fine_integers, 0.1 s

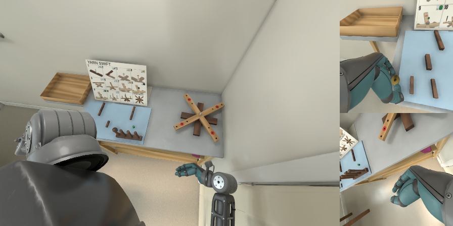R 252 79 172, -87 36 -33, 46 37 -80, 10, tips 15 34 125, 21 59 125, 4 59 125, -12 60 122. L -225 682 2, 35 -28 -89, -17 -96 23, 17, tips 17 -24 106, 17 -70 107, 6 -43 75, -10 -40 66. Base. Head 61 62. Camera 192 56 879, 23 41 -88, 87 -49 0
25187,7902,17190,-12552,-14715,4238,1001,1507,3436,12455,2075,5937,12531,399,5937,12523,-1250,6034,12194,-22540,68176,202,28168,-1781,5521,1719,1660,-2431,10630,1715,-6958,10732,626,-4341,7452,-1003,-4011,6629,0,0,0,10574,10807

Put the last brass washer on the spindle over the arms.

25186,7891,17194,-12552,-14715,4239,1002,1509,3413,12388,2079,5956,12537,403,5900,12482,-1252,6027,12197,-22676,68137,102,28160,-1774,5518,1728,1642,-2482,10645,1709,-7005,10744,627,-4366,7488,-1002,-4035,6664,-1,4,1,10564,10807
